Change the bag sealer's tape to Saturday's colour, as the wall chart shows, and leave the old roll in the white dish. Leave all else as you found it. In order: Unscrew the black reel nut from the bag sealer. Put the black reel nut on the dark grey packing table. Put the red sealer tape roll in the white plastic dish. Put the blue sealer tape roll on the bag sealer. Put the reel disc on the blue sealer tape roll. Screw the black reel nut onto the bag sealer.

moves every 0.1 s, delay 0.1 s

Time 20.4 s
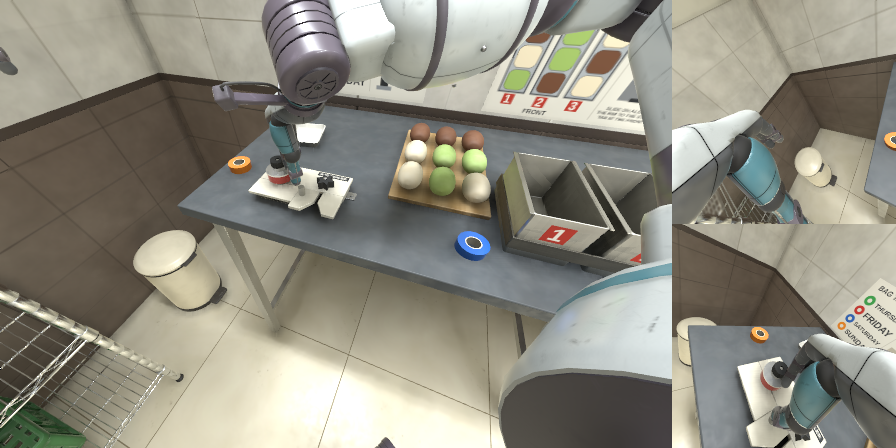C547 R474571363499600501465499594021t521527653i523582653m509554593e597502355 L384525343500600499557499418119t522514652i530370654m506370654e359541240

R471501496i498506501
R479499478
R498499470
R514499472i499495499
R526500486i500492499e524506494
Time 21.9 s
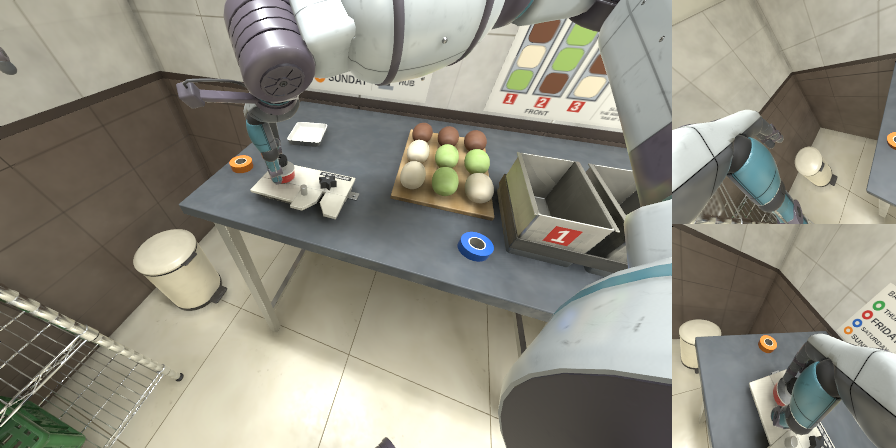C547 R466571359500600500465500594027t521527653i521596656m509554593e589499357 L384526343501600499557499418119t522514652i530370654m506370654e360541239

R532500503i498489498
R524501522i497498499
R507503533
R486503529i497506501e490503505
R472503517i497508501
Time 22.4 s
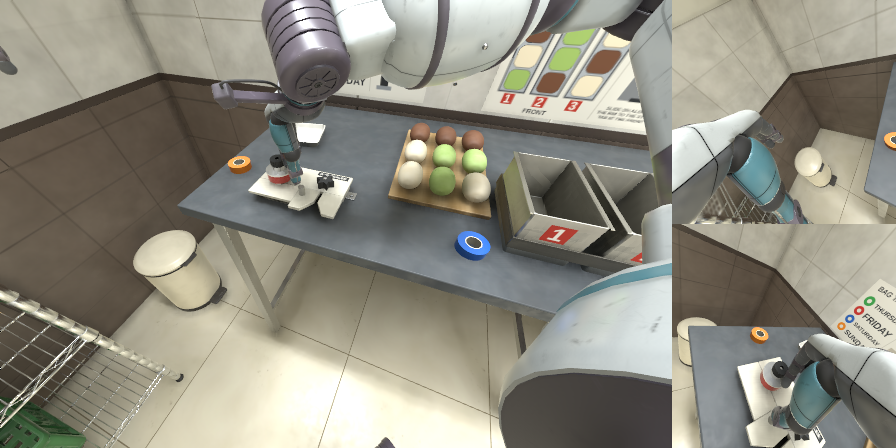C547 R474571363500600501465499594020t521527653i523582654m509554593e597502355 L384525343500600499557499418119t522514652i530370654m506370654e359541240

R472501496i497506500
R479499478i498501500
R498498470i498499500
R514499472i499495499e508501498
R527500486i499491499
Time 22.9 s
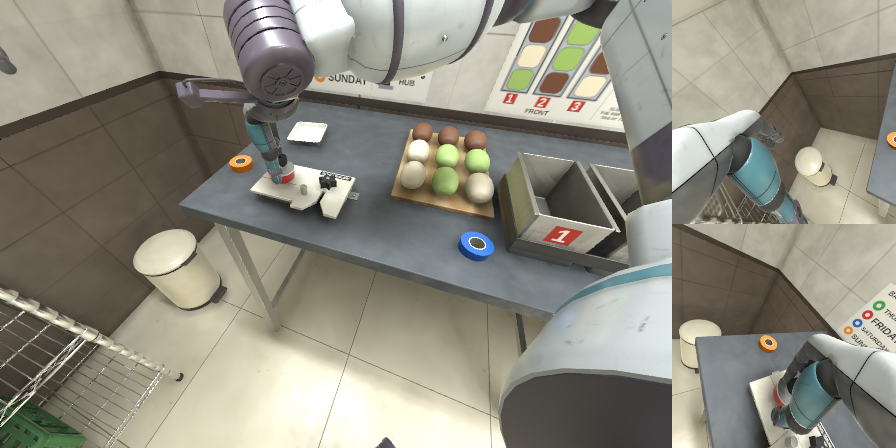C547 R467571357500600501464499593028t521527653i522597656m509554593e590498357 L384526343501600499557499418119t522514652i530370654m506370654e360541240

R532500503i498489498
R524500522i497496499
R508503533i497503500
R487504530i497506501
R473503517i496509501
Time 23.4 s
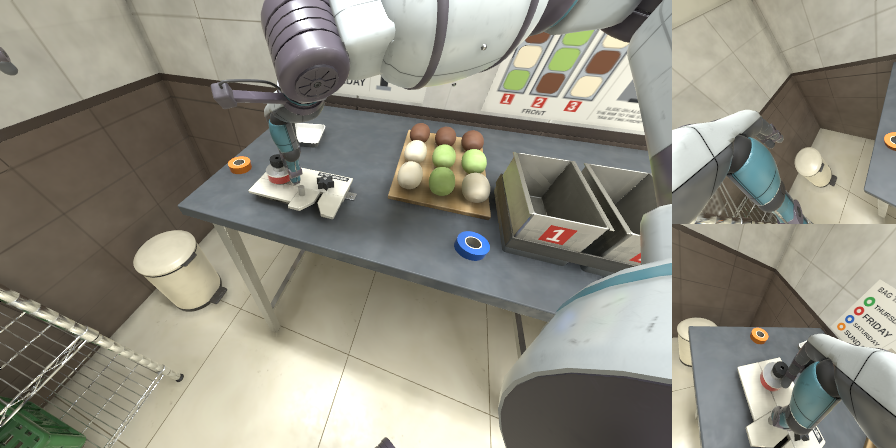C547 R474571363499600501465499594020t521527653i523582654m509554593e597501355 L384525343500600499557499418119t522514652i530370654m506370654e359541240

R471501496i496506501e470493509
R479499478i497501500e475494507
R498499470
R514499472i498495499
R527500486i499491499
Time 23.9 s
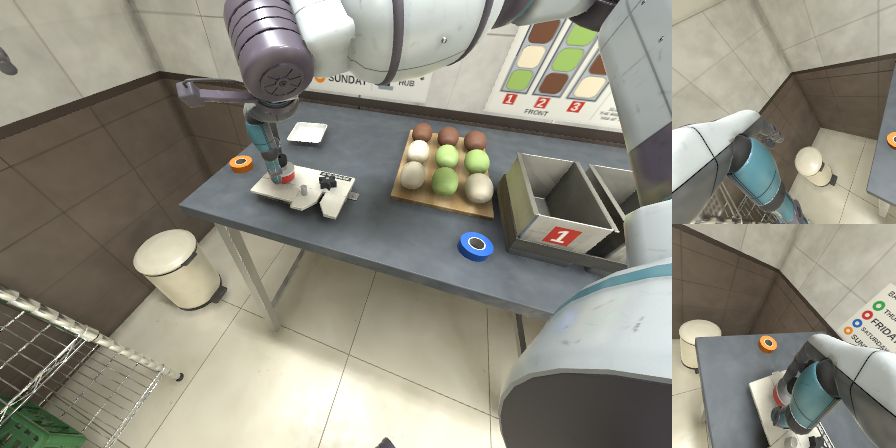C547 R466571357500600500464500593028t521527653i521597656m509554593e590498357 L384526343501600499557499418119t522514652i530370654m506370654e360541239

R532500503i498490498
R524501522i498497499
R508504533i497503500e511509498
R487504529i497505500e491504505
R473502517i497505500
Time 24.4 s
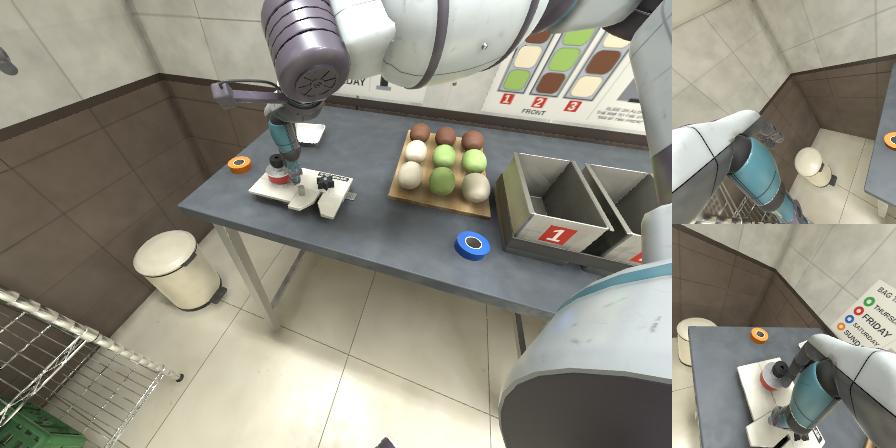C547 R475571362499600501464499593021t521527653i523583654m509554593e598502354 L384525343500600500557500418119t522514652i530370654m506370654e359541240

R472499495i497503500
R481499478
R498499470
R515499472i498495499
R527499487i498495499e525508494
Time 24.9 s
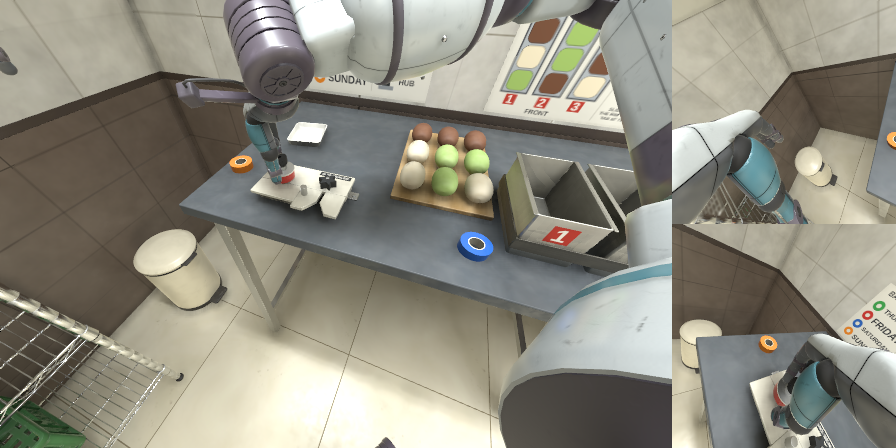C547 R466571357500600500464500593025t521527653i522592655m509554593e590497356 L384526343501600499557499418119t522514652i530370654m506370654e360541240

R531500504i498496499
R522503522
R506504532i497504501
R486503529
R473502516i497505501
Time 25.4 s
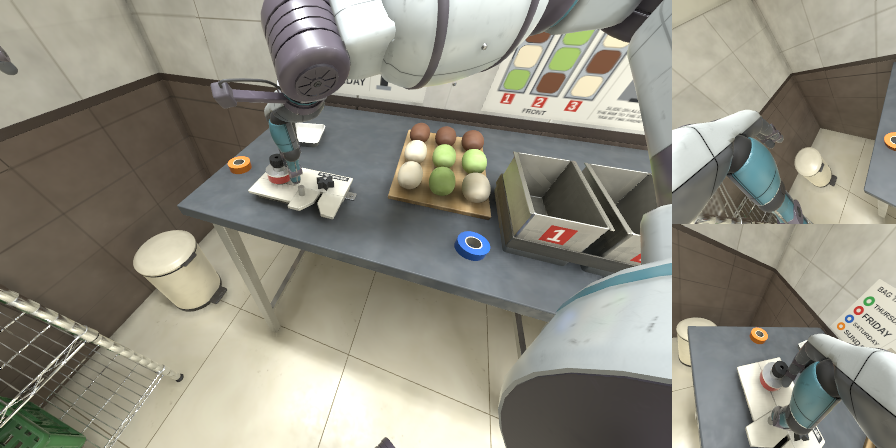C547 R474571363500600501465499594022t521527653i522586655m509554593e597501355 L384525343500600499557499418119t522514652i530370654m506370654e359541239

R473500495i497502500
R481499479e476493506
R499499471e492498502
R515500472i498496499
R527499486i498495498
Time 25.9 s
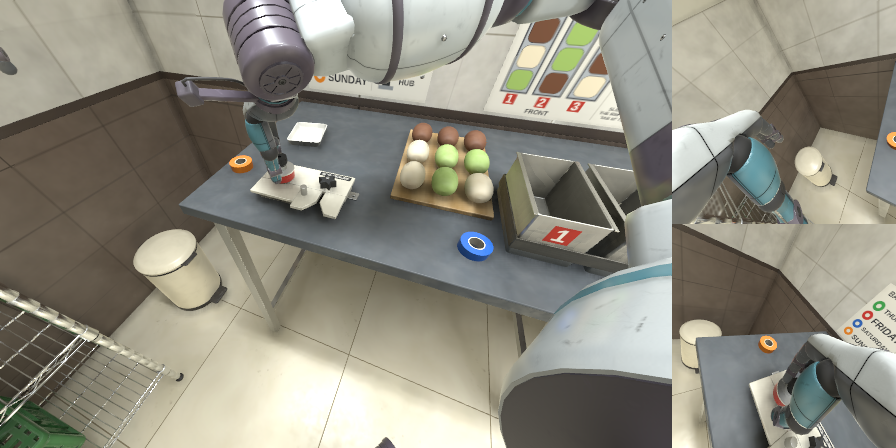C547 R466571357500600500464500593026t521527653i522594656m509554593e590498357 L384526343501600499557499418119t522514652i530370654m506370654e360541239

R532500504i498495499
R523502522
R506503533i497504500
R484503533i497506500e489502505
R471501525i497505500e474497509
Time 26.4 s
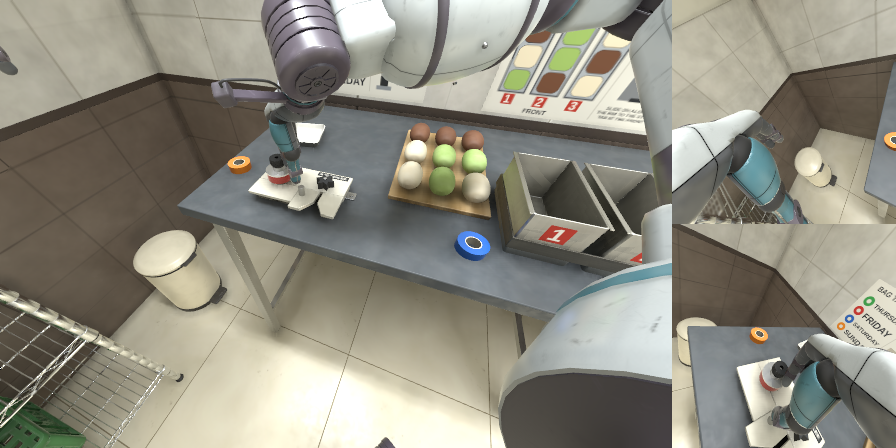C547 R474571364500600500465499594022t521527653i522586654m509554593e596501355 L384525343500600499557499418119t522514652i530370654m506370654e359541239

R477500512e479496507
R492499504i499500500e492497502
R501499500i500499500e500500500
Re501501500
hold
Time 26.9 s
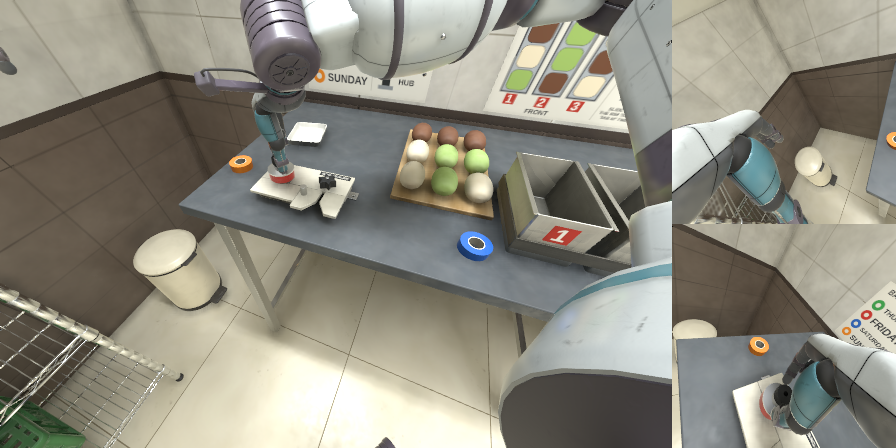C547 R467571368500600500465500594024t521527653i522589655m509554593e591500357 L384525343500600499557499418119t522514652i530370654m506370654e360541240

Rt500501500i500499500
Rt500505500i500495500
Rt500508500i501492500
Rt500510500i501490500
Rt500502500i500498500m500500499
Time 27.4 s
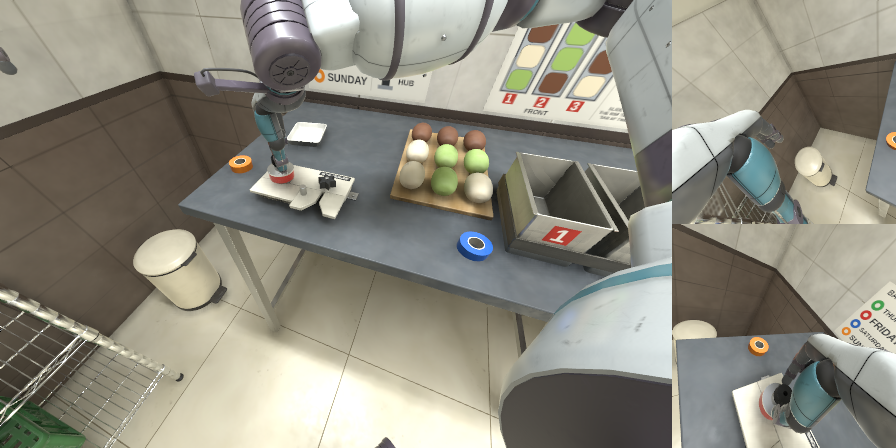C547 R467571368500600500465500594016t521532653i523583655m509554593e592500357 L384525343500600499557499418119t522514652i530370654m506370654e360541240

Rt501504499i500497499m500500497
Rt501509497i501494497m500499496
Rm500500496
R500500501500497500500t501513497i501491498m500500496
R500500501500482500500m500500496e516498493
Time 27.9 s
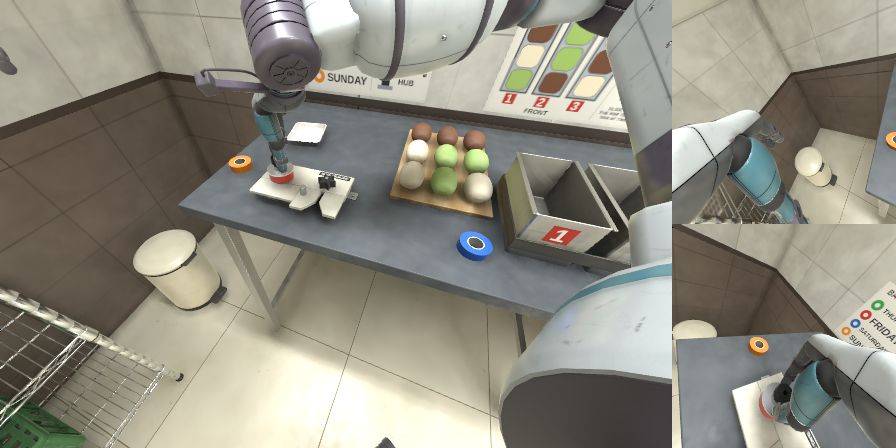C547 R467571368500600500465500593013t521533653i523580653m509554589e592500356 L384525343500600499557499418119t522514652i530370654m506370654e360541240

R500499501499466500500m500500496e529496487
R501498501499459500500t502512498m500500496
R501499501500461501500m500500496
R500499501499463501500m500500496
R500499501499464501500
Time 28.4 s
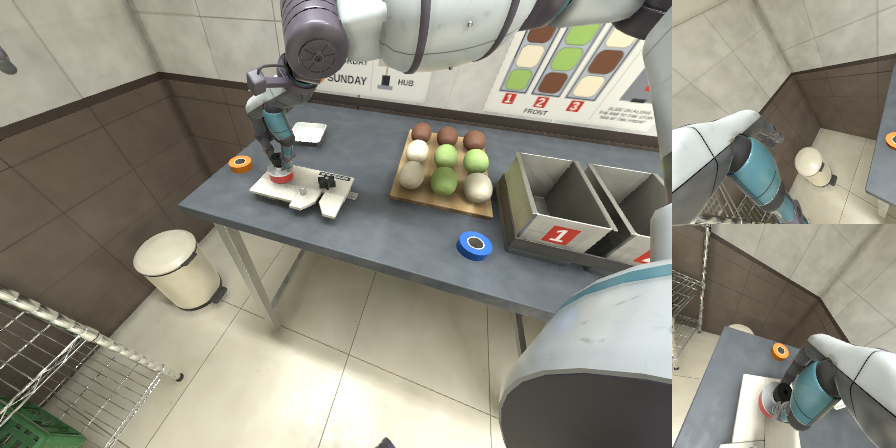C547 R467570368501600501419500558012t521534653i523580654m509554582e604502352 L384525343500600499557499418119t522514652i530370654m506370654e360541240

R500499501499465501500t502510498m500501498
R501499501499466501500e504516503
R500499501499466501500m500502498
R500500501499475501500
R500500500499488501500
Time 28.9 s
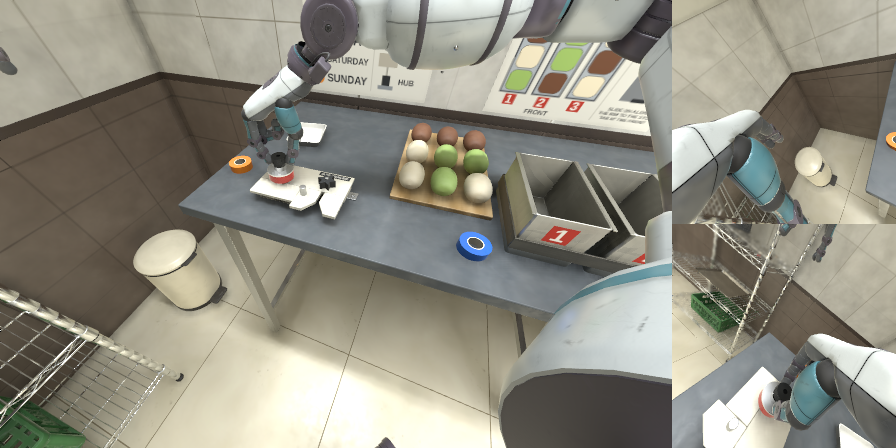C547 R467570368500600501400500501013t522535653i523581654m509556579e605508353 L384526343500600499557499418119t522514652i530370654m506370654e360541239

R500499500499497500500
hold
Li500501500m500501500
R500497500 Lt500496501i500504501m500504500
R500492500 Lt500493501i500507501m500508500
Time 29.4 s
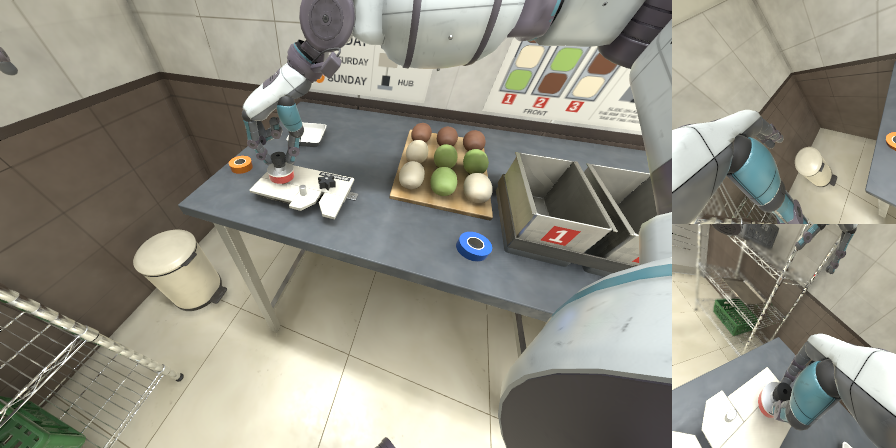C547 R467570368500600500400500496013t522535653i523581654m509556578e605509354 L384526343500600499557499418119t522514652i530371654m506370654e360541240

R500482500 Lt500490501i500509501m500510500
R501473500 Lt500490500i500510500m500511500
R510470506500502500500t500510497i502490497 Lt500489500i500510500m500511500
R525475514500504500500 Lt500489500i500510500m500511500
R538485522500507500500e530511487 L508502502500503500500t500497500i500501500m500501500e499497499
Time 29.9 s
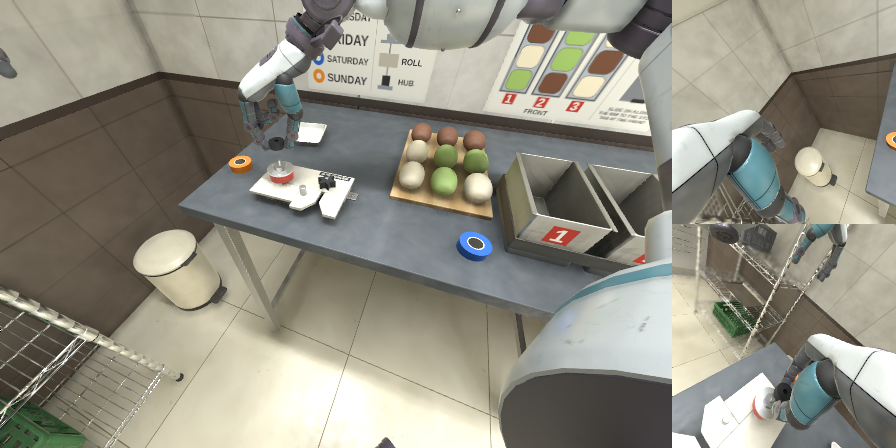C547 R470559370500600500400500497013t521535653i523581654m509556578e609506351 L384526343501600499557499418092t522498653i530386655m506386654e360541240

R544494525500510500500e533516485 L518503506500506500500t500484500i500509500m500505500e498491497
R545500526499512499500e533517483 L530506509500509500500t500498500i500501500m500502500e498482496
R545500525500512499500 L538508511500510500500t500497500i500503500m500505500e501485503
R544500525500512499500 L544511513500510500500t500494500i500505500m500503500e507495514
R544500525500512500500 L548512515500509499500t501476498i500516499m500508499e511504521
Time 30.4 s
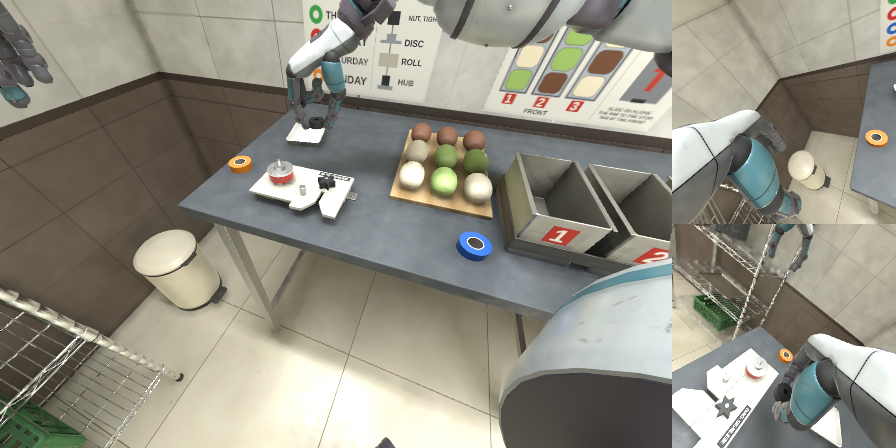C547 R492556383500600500401500516013t521535652i524580654m509556578e626515342 L397528347500600499546499411078t522490653i530392655m506392654e360536241

R545501526500512500500i500495499 L550512515501509499500t500501500i500499500m500501500e514505525
R545501525500512499500t501502500 L550512515501510500500t499505500i500499500m500503500e514506524
R541499523500511499500t499492503i498509503m499498515 L545510513500509500500t499515501i500492500m500497501
R524499514501507499500 L527506507t500507500m500498500
Rt500497501i500503501m500499511
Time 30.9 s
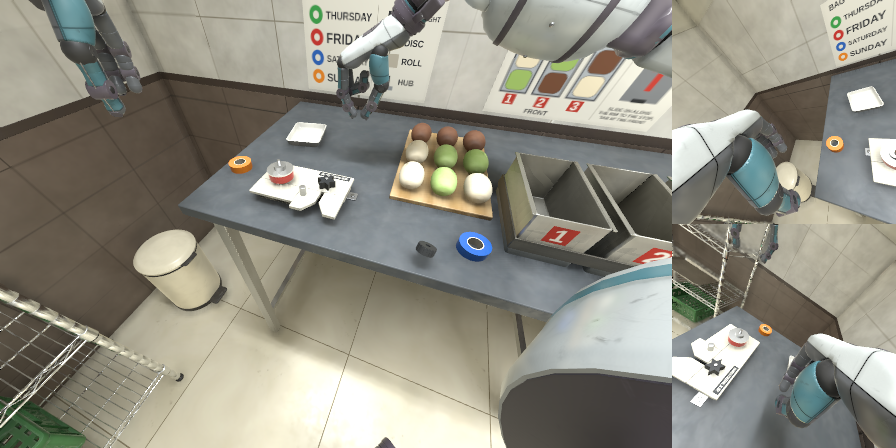C547 R513556395500600499406500535000t522543651i524573653m509555581e636522335 L420534354499600499532500405070t521486653i530396655m506396654e366538251

Rt500500501i500502501m500501504 L498500500
hold
Rt500505499i500497499m500500499
Rt500500501i500499500m500500501
Rt500499500i500499500m500500501
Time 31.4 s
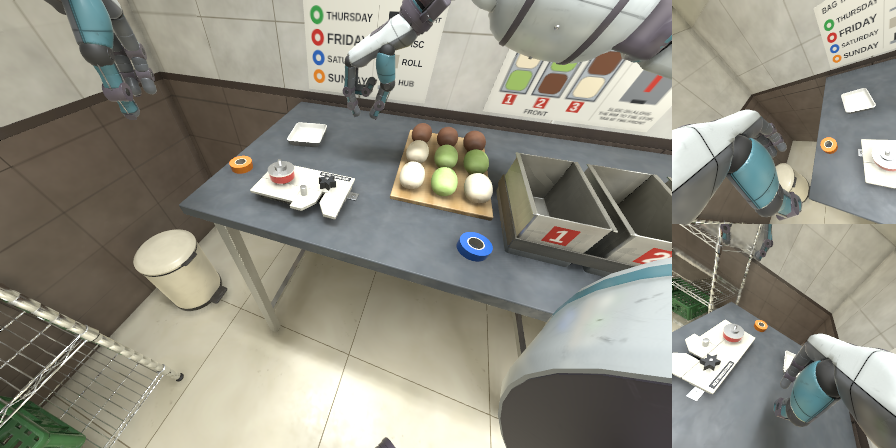C547 R515556396500600500407500537005t521541653i524577654m509554592e637523334 L422534354500600499531499405076t521490653i530394655m506393654e367538253

Rm500500501
hold
hold
hold
hold
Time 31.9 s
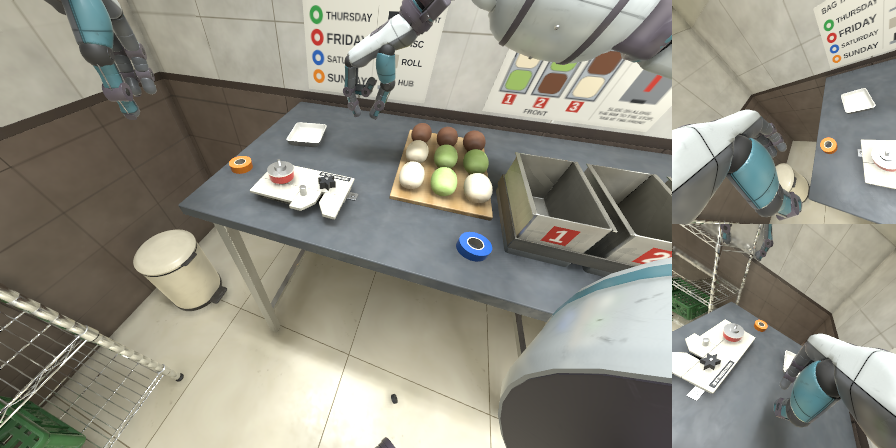C547 R515556396500600500407500537007t521539653i524578655m509554593e637523334 L422534354500600499531499405076t521490653i530394655m506393654e367538253

hold
hold
hold
hold
hold
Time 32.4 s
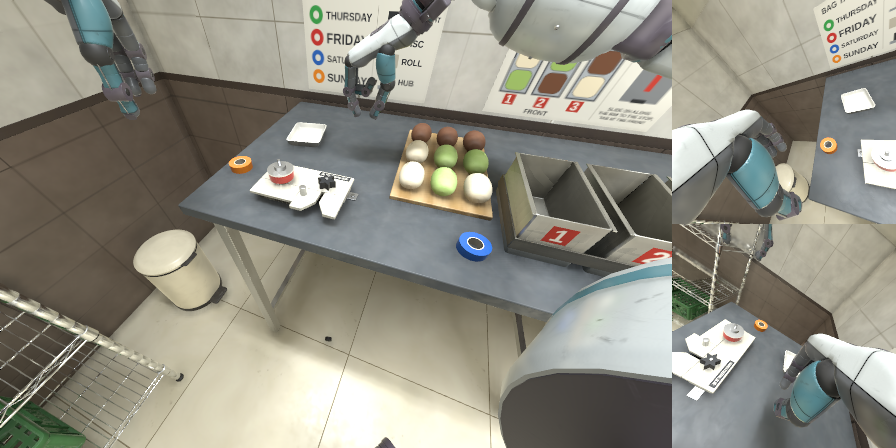C547 R515556396500600500407500537007t521539653i524578655m509554593e637523334 L422534354500600499531499405076t521490653i530394655m506393654e367538253

hold
hold
hold
hold
hold
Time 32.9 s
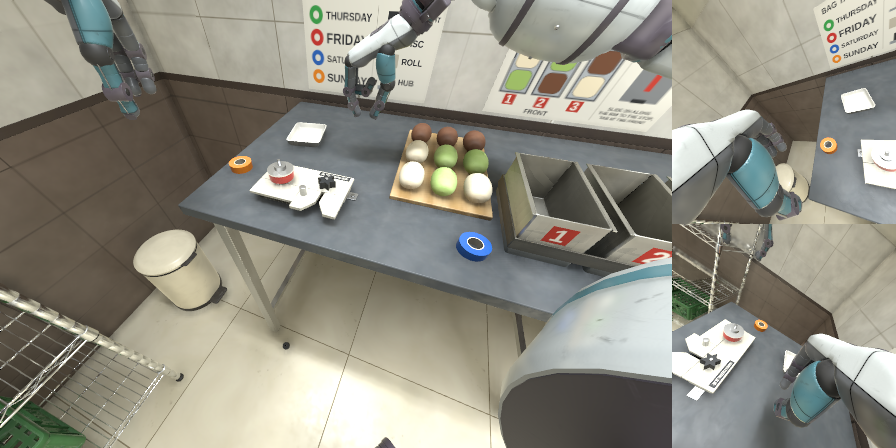C547 R515556396500600500407500537007t521539653i524578655m509554593e637523334 L422534354500600499531499405076t521490653i530394655m506393654e367538253

hold
hold
hold
L497502489t500497500i500502500m500502500
L494504477t500494500i500506500m500506500
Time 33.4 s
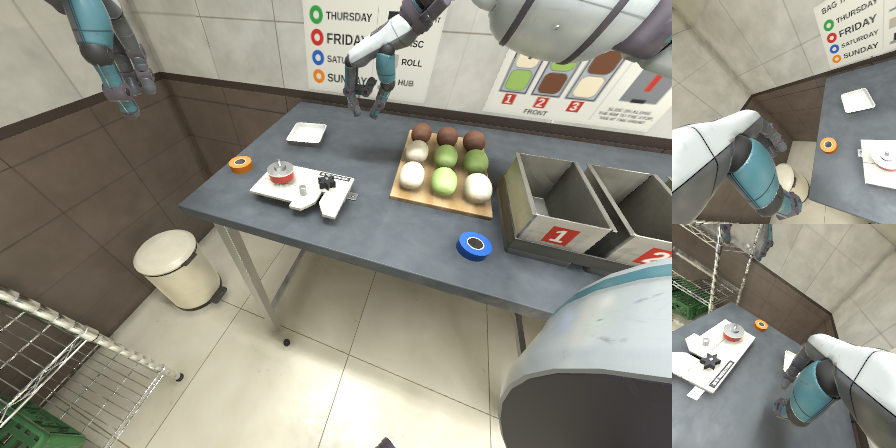C547 R515556396500600500407500537007t521539653i524578655m509554593e637523334 L422535353500600499531499405075t521490653i530394655m506394654e366539251

L490507463t500491500i500509500m500509500e480500466
L488511455t500490500i500511500m500511500e475495454
L487518450t500495500i500503500m500501500e476503450
L488524450t501481497i500512498m500506499e479513450
L489532454499501499500t500501500i500502500m500502500
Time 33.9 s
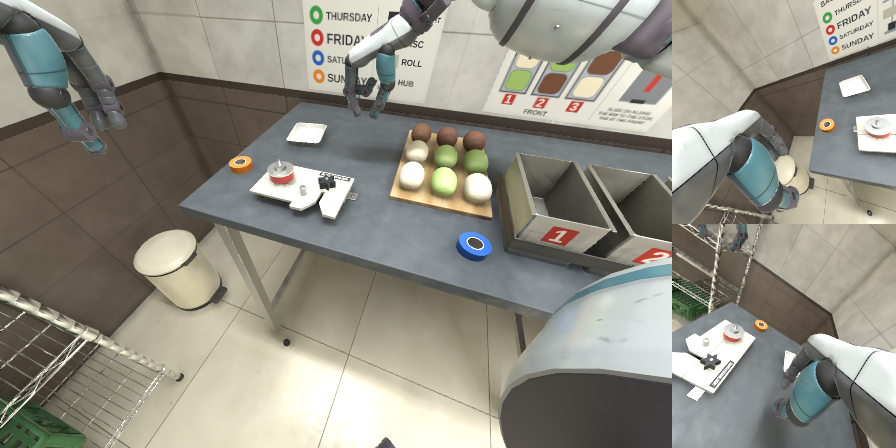C547 R515556396500600500407500537007t521539653i524578655m509554593e637523334 L417541333500600500531500405056t522479653i530405655m506403654e357540235

L490539459t499500500m500504500
L491545465t499506501
L492549471499501500500
L494553478499502500500
L496555484
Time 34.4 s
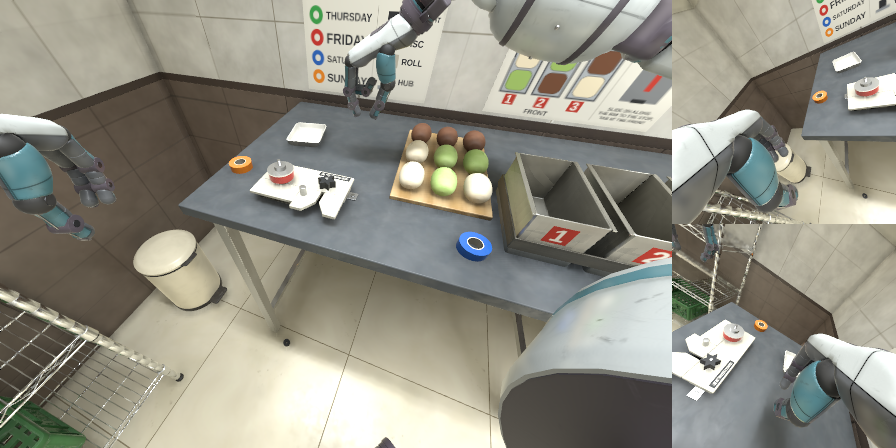C547 R515556396500600500407500537007t521539653i524578655m509554593e637523334 L412566313500600500529500404050t521477653i530407655m506407654e351555206

L498555490
L499554494
L499554496500501500500
L499556496
L500557496500501500500
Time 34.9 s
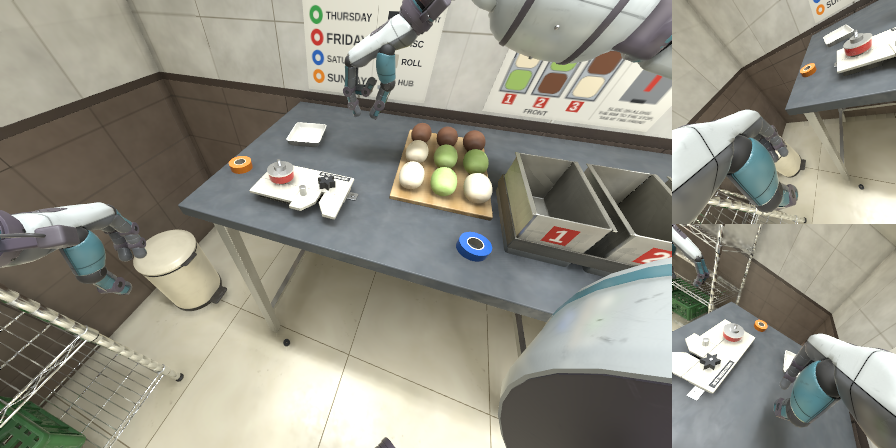C547 R515556396500600500407500537007t521539653i524578655m509554593e637523334 L411594310500600499528499404050t521477653i530407655m506407654e353569194

L500558496
L500558496501501500500e507521480
L501558494501501500500
L503557493500501500500
L504557492500501500500
